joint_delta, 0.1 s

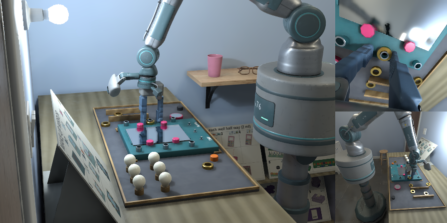R joints 20 55 102 4 20 64, 550 -184 44, 5 1 -100, 100 4 5, 44. Torso joints 356. Base. Camera 948 1399 663, -28 -90 -34, -96 29 1

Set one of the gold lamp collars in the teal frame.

R498499497499504503500 B500500500
